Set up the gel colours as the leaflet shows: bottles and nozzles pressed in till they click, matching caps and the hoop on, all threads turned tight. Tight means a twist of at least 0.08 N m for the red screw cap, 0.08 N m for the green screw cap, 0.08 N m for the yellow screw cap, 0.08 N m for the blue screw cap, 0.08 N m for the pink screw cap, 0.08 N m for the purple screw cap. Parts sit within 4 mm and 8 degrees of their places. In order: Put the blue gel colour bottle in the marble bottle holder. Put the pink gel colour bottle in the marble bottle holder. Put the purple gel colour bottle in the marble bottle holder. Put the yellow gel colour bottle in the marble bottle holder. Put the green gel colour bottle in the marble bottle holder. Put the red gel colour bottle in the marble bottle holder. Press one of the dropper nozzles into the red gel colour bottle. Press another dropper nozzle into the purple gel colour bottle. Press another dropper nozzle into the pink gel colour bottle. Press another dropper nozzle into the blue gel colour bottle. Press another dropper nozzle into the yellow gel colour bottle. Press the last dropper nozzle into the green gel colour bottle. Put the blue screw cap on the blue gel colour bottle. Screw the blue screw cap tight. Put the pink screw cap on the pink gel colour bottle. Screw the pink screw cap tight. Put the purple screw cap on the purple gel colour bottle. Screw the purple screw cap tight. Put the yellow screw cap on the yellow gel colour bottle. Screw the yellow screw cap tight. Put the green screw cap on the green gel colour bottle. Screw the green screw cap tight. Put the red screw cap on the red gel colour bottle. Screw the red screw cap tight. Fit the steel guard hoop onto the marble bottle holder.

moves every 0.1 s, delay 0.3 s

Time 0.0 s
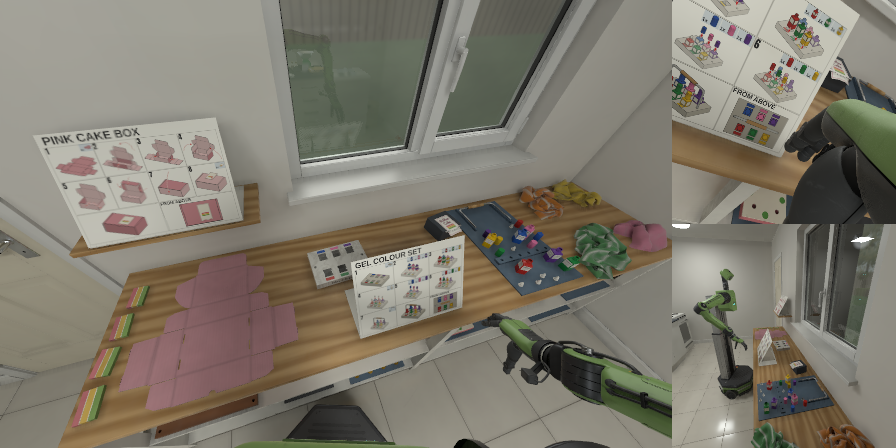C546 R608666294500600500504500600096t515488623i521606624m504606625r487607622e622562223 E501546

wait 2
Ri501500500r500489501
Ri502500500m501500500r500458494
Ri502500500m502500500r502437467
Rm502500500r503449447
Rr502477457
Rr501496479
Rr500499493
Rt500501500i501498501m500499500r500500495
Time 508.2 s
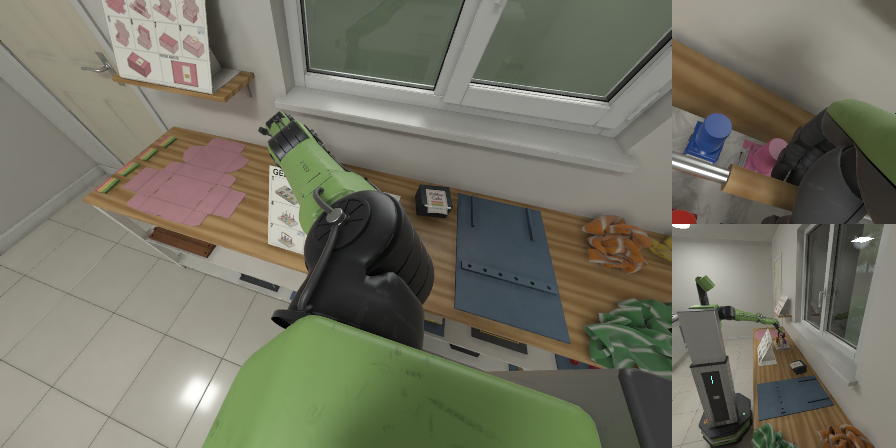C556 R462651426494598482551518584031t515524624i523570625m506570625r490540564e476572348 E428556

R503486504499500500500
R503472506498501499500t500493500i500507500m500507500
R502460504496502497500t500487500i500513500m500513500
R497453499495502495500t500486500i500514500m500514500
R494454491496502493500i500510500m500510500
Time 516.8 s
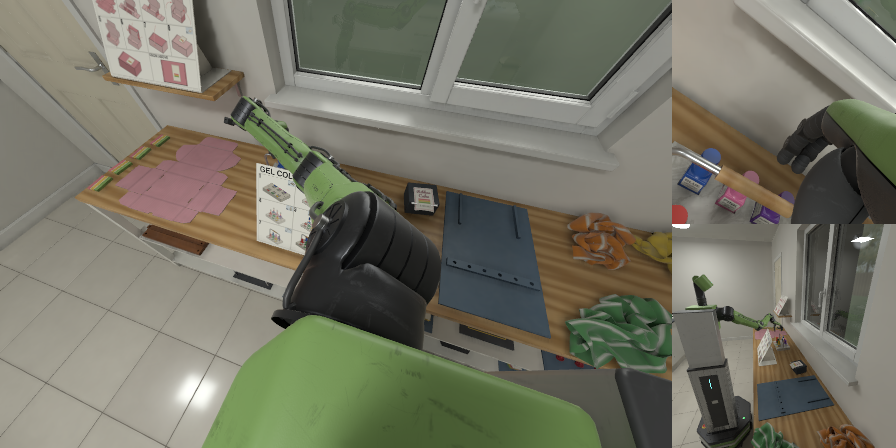C556 R446626421505600503536495593069t515505624i524589625m507589625r490540566e488589344 E428556

hold
hold
hold
hold
hold
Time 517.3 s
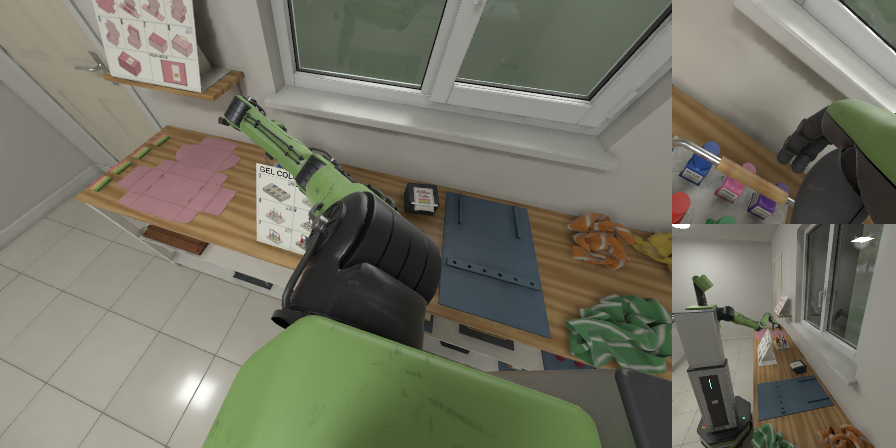C556 R446625418506600503536495593069t515504624i524589625m507589625r490540566e488589344 E428556

hold
hold
hold
hold
hold
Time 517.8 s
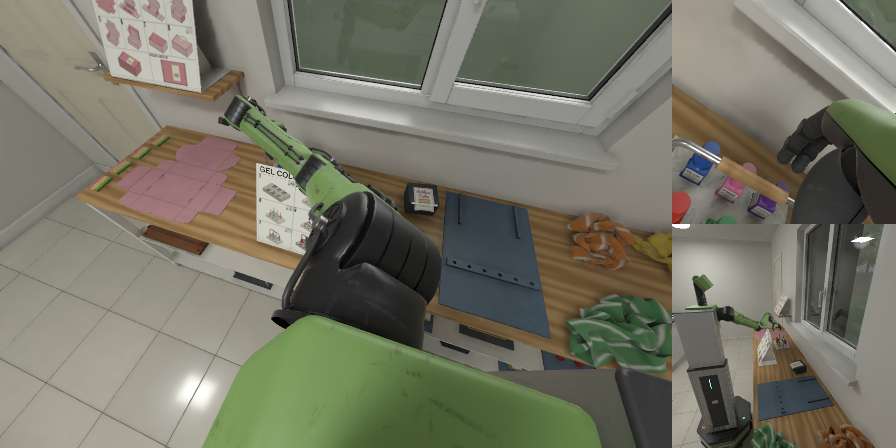C556 R446625419506600503536495593069t515504624i524589625m507589625r490540566e488589344 E428556

hold
hold
hold
hold
hold
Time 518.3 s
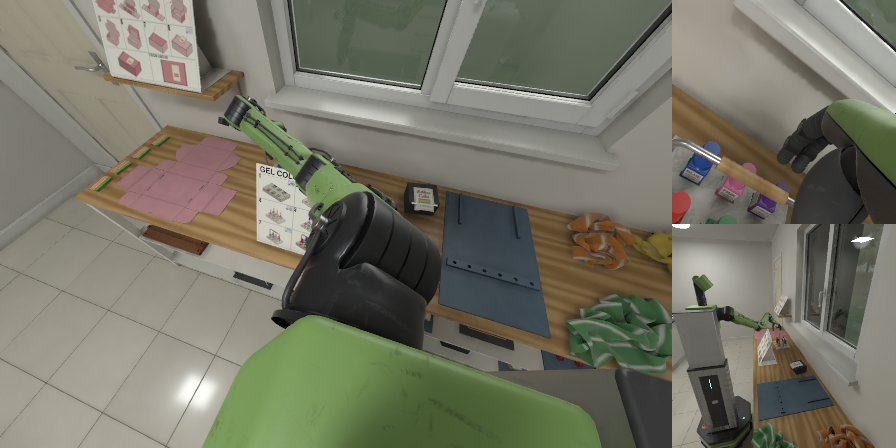C556 R446625419506600503536495593069t515504624i524589625m507589625r490540566e488589344 E428556

done
